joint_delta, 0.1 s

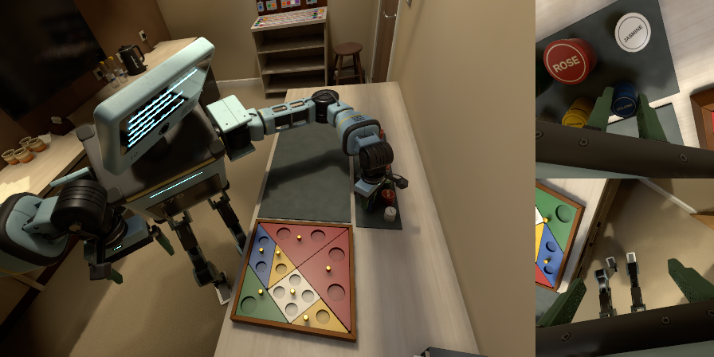R joints 154 35 -88 109 122 -99 78, 413 -128 274, 0 0 -100, 0 -100 0, 110. L joints 106 82 -74 99 88 -90 31, 453 517 41, 0 0 -100, 24 -97 0, 31. Torso joints 329. Base. Camera 829 62 767, -67 23 -70, 48 86 -17

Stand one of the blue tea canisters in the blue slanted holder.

R500500500500500500500500 L551497505510515448514491 B500500500
